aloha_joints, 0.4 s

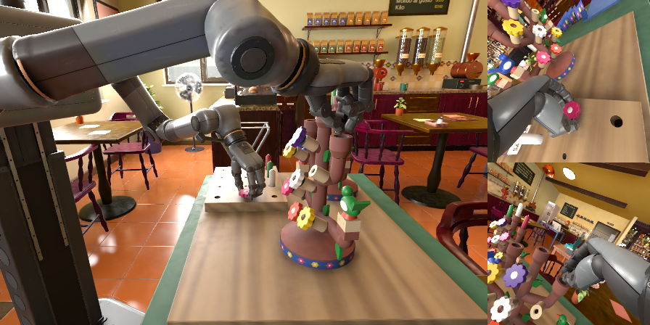R joints 68 22 -36 55 86 -43 -22, 785 39 292, 19 50 -84, 62 61 50, 0, tips 16 41 123, 24 52 125, 6 50 124, -13 42 61. L joints 3 30 -17 114 27 -68 3, 537 216 57, 2 2 -100, -91 42 -1, 31, tips 16 -21 123, 26 -71 125, 6 -68 124, -13 -41 65. Torso joints 712. Base. Camera 824 -409 369, -41 86 -31, 91 42 -2
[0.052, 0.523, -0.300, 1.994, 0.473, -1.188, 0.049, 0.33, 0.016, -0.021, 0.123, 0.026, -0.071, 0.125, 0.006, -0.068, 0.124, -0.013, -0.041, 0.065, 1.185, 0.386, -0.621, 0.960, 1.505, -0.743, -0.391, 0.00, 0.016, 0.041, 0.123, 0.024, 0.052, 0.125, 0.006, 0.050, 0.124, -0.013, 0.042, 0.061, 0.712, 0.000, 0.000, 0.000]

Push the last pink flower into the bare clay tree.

[0.052, 0.523, -0.300, 1.994, 0.473, -1.187, 0.048, 0.16, 0.020, -0.054, 0.113, 0.024, -0.052, 0.120, 0.006, -0.051, 0.118, -0.013, -0.041, 0.061, 1.186, 0.385, -0.621, 0.958, 1.505, -0.743, -0.392, 0.00, 0.017, 0.043, 0.122, 0.024, 0.049, 0.124, 0.006, 0.049, 0.123, -0.013, 0.042, 0.061, 0.712, 0.000, 0.000, 0.000]
